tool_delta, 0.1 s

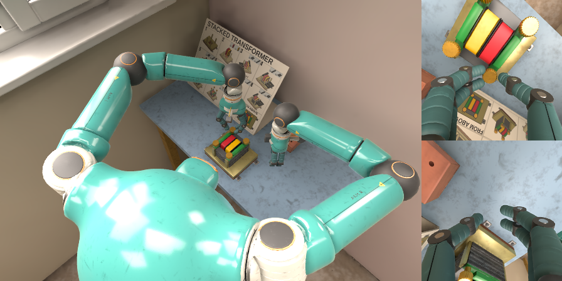R 178 840 464, 0 100 -1, -3 -1 -100, 25, tips 0 -22 145, 12 21 147, -12 20 146. L 33 803 568, -1 99 -11, -97 2 24, 19, tips 0 18 145, 12 -18 146, -12 -18 146. Base. Camera 916, -5 84 54, 100 6 0

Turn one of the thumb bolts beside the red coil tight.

R500500500t500500500i500500500m500501500 L500501500500500517495t500496500i500502500m500498500 B500500500
